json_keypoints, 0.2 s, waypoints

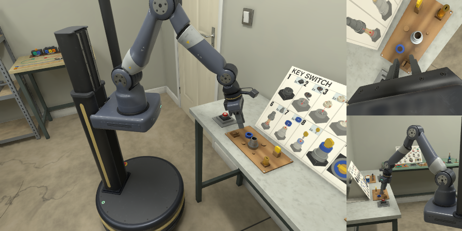R 581 -81 878, 33 -5 -94, -13 -99 0, 29. Base. Camera 492 -856 1417, -21 81 -55, 97 22 -6
{"arm": {"points": [541.7, -75.0, 991.7, 584.3, -56.2, 878.3, 578.0, -105.1, 878.6]}, "base": [0.0, 0.0, 0.000]}

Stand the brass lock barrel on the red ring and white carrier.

{"arm": {"points": [564.9, -121.3, 992.5, 608.9, -102.9, 879.6, 602.2, -151.7, 879.8]}, "base": [0.0, 0.1, 0.000]}
